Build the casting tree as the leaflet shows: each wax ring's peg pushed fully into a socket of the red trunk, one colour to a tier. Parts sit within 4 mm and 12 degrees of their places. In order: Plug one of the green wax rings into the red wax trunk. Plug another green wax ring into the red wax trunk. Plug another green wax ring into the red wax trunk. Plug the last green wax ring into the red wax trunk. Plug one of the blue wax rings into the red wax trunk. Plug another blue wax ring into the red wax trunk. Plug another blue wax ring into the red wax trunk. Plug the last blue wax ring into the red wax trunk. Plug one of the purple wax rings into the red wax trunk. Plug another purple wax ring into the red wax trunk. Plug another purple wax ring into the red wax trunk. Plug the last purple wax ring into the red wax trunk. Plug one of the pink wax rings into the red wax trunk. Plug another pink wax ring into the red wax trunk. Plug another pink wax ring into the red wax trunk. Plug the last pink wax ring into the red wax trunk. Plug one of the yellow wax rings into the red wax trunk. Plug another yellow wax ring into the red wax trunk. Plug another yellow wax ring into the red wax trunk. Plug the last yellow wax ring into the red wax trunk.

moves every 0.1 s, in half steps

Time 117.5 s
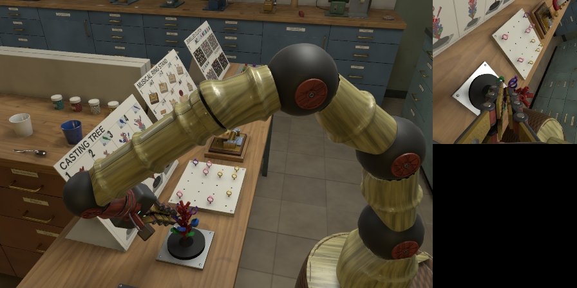C533 R470654404539573556566435539004e534552375

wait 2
R503500503500500500510
R503500501500500500509
hold
R503498501
hold
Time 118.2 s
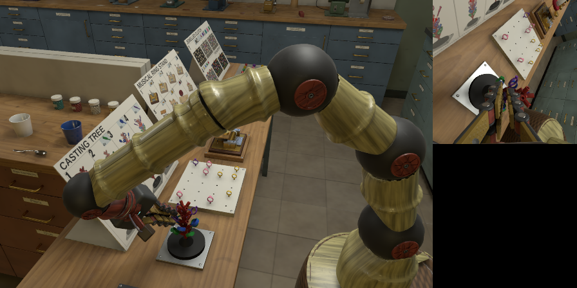C533 R470654404540573556565435539010e534552375

hold
hold
hold
R500492500
R495486497
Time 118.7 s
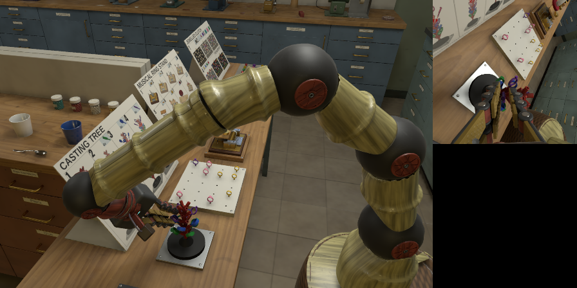C533 R469653404539573556565435539015e534552375

R485474500
R477464507498500501500
R474456531496498501500
R477456560492496502500
R490468589489492504500
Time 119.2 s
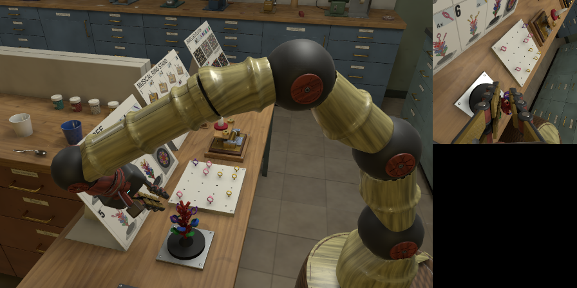C533 R463644412538576554565437543015e534551378

R504484610483486507500
R518502620476480511500
R526514624471472513500
R530522623466466519500
R531528620463460522500
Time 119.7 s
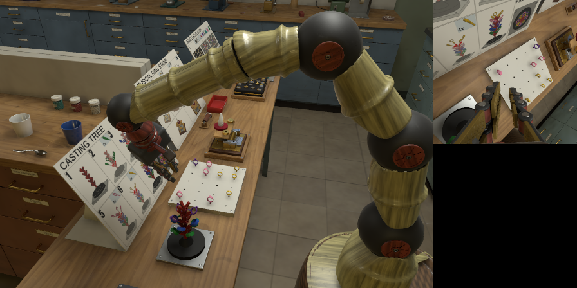C533 R467647439521588541560455566015e547544391

R530528612464458526500
R529530606468460526500
R526532599474464525500
R524534597480466523500
R524538599484470522500
